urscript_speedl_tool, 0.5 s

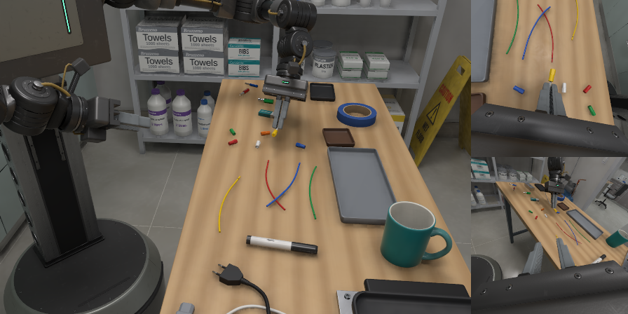R -191 399 744, 70 45 55, 72 -47 -51, 28. L 112 524 976, -21 82 -53, -95 -5 30, 3. Camera 587, 0 54 84, 100 0 0

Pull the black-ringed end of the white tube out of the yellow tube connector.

speedl(in_tool([-0.005, 0.034, 0.197, -0.25, -0.49, -0.64]), a=5) # right
rq_move(189) # right
speedl(in_tool([0.155, 0.072, 0.057, -0.39, 0.09, -0.02]), a=5) # left
rq_move(254) # left
